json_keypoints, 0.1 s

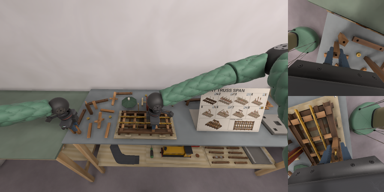R 529 -44 989, 0 -1 -100, -100 -1 0, 30. L 517 446 954, 0 0 -100, 99 13 0, 17. Base. Head 1 43. Camera 146 6 1594, 73 2 -69, 3 -100 0
{"right": {"points": [528.9, -42.8, 1108.7, 553.7, -43.4, 988.7, 504.0, -43.8, 988.7]}, "left": {"points": [517.4, 445.8, 1073.6, 535.9, 448.0, 953.6, 498.9, 443.1, 953.6]}, "base": [0.0, 0.0, 0.000], "head": [0.025, 0.750]}

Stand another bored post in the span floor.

{"right": {"points": [529.3, -44.1, 1143.6, 554.1, -44.4, 1023.6, 504.4, -44.6, 1023.6]}, "left": {"points": [517.9, 435.9, 1104.5, 527.9, 436.9, 984.5, 508.1, 434.3, 984.5]}, "head": [0.023, 0.749]}
